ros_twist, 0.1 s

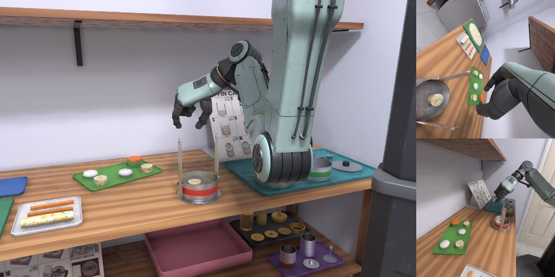R 495 -219 215, 42 -31 -86, 68 73 7, 24, tips 20 27 148, 19 86 150, 8 52 90, -13 48 80. Base. Camera -114 542 433, 56 -79 -26, -82 -58 1

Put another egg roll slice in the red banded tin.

twist: {linear: {x: 0.079, y: -0.014, z: -0.014}, angular: {x: 0.22, y: -0.02, z: -0.60}}
gripper: {position: 0.024}
thumb: {thumb_x: 0.000, thumb_y: 0.000, thumb_z: 0.000}
index: {index_x: 0.000, index_y: 0.000, index_z: 0.000}
middle: {middle_x: 0.000, middle_y: 0.000, middle_z: 0.000}
ring: {ring_x: 0.000, ring_y: 0.000, ring_z: 0.000}
cmd_vel: {linear: {x: 0.000, y: 0.000}, angular: {z: 0.00}}
